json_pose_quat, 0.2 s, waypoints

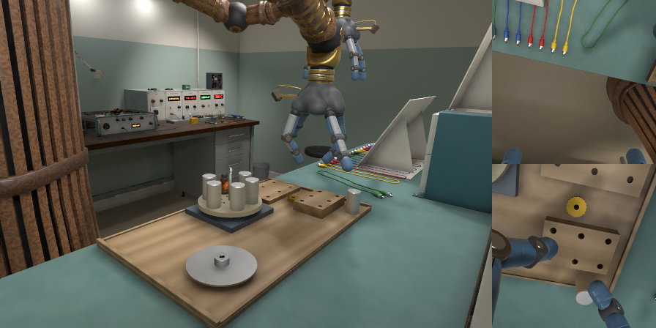R 669 -47 138, -1 -1 -100, 94 34 -1, 53, tips 0 -36 179, 145 0 158, 0 36 179, -146 0 158. L 777 327 338, 0 0 -100, 37 -93 0, 195, tips 0 110 179, 110 0 179, 0 -110 179, -110 0 179. Camera 548 -838 330, -5 96 -26, 100 6 3
{"right": {"position": [0.669, -0.047, 0.138], "rotation": [0.004, -0.574, -0.819, 0.007], "gripper": 0.053, "thumb": [0.000, -0.036, 0.179], "index": [0.145, 0.000, 0.158], "middle": [0.000, 0.036, 0.179], "ring": [-0.146, 0.000, 0.158]}, "left": {"position": [0.777, 0.327, 0.338], "rotation": [0.000, -0.982, -0.189, 0.001], "gripper": 0.195, "thumb": [0.000, 0.110, 0.179], "index": [0.110, 0.000, 0.179], "middle": [0.000, -0.110, 0.179], "ring": [-0.110, 0.000, 0.179]}}

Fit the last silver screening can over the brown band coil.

{"right": {"position": [0.716, -0.056, 0.126], "rotation": [0.000, -0.574, -0.819, 0.002], "middle": [0.000, 0.037, 0.179], "ring": [-0.145, 0.000, 0.158]}}
